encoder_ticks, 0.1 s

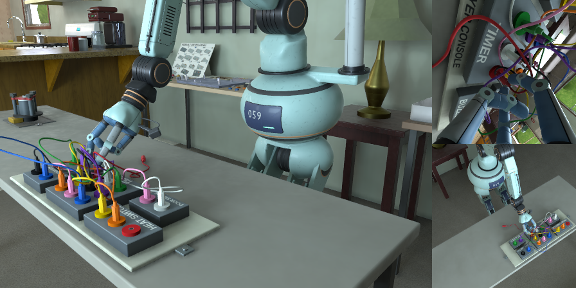R joints 7 47 110 -12 -26 9, 584 -53 783, 64 0 -76, 76 -5 64, 25, tips 0 28 102, 15 8 146, -14 8 146. Torso joints 271. Base. Camera 977 730 1068, -67 -68 -28, -71 70 -1
2123,2581,3304,1916,1755,2150,25,0,28,102,15,8,146,-14,8,146,271,0,0,2048

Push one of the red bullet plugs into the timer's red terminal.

2123,2581,3304,1917,1755,2149,24,0,28,102,13,8,146,-14,8,146,271,0,0,2048
